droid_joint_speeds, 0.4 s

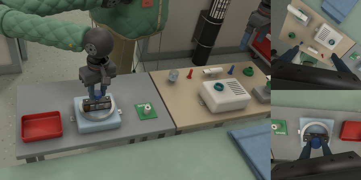R joints -26 91 38 116 96 -100 -151, 575 -599 115, 0 0 -100, -5 -100 0, 32. L joints 108 25 -87 96 108 -99 72, 742 -21 252, 0 0 -100, 0 -100 0, 110. Torso joints 507. Camera 1117 -939 752, -53 50 -68, 59 79 12

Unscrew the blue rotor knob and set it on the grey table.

[0.02, 0.00, 0.00, 0.00, 0.01, -0.01, -0.02, 1.00, 0.00, 0.00, 0.00, 0.00, 0.00, 0.00, 0.00, 0.00, 0.000]
